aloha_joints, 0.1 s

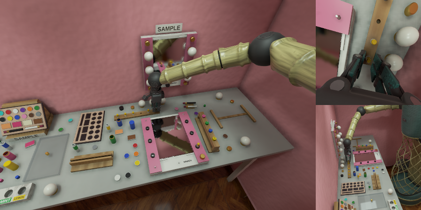R joints 81 30 68 78 84 61 -22, 843 -159 849, 6 -2 -100, 96 -28 6, 25. Torso joints 845. Camera 255 126 1541, 62 -32 -72, -46 -89 0
[1.414, 0.530, 1.180, 1.362, 1.463, 1.059, -0.386, 0.22, 0.845]

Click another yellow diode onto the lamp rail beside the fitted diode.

[1.402, 0.524, 1.177, 1.348, 1.460, 1.048, -0.389, 0.22, 0.845]
